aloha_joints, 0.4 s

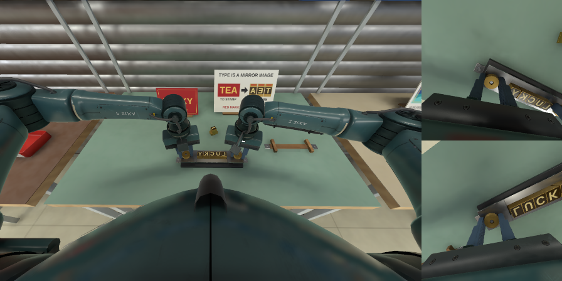R joints 74 35 -87 110 -105 87 89, 402 -103 45, 0 2 -100, 25 97 2, 30. L joints 87 32 -103 108 -97 77 -90, 406 94 43, 0 -1 -100, 22 -97 1, 29. Torso joints 364. Base. Head 0 51. Camera 106 0 486, 63 0 -77, 0 -100 0
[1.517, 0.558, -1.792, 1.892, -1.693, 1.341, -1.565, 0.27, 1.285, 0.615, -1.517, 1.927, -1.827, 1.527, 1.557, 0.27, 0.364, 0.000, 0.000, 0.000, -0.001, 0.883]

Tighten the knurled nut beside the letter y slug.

[1.548, 0.553, -1.831, 1.898, -1.678, 1.313, -2.320, 0.00, 1.230, 0.610, -1.453, 1.925, -1.861, 1.577, 2.307, 0.00, 0.364, 0.000, 0.000, 0.000, -0.001, 0.883]
